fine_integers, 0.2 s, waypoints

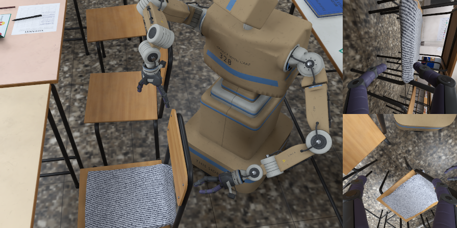R 482 -183 730, -1 0 -100, 0 100 0, 126, tips 0 -74 146, 0 74 147. L 575 127 456, 63 -68 -37, 27 -26 93, 52, tips 0 34 146, 0 -34 146. Camera 1250 523 1800, -52 -41 -75, -61 79 -1
48224,-18316,72984,21,-31312,7,12610,0,-7438,14612,0,7363,14674,57500,12656,45621,18416,7369,4739,5168,0,3435,14580,0,-3394,14615

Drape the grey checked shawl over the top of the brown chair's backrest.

48242,-18330,71478,18,-31393,62,12610,0,-7436,14613,0,7360,14675,57543,12593,44148,18431,7295,4838,5198,0,3458,14584,0,-3428,14620
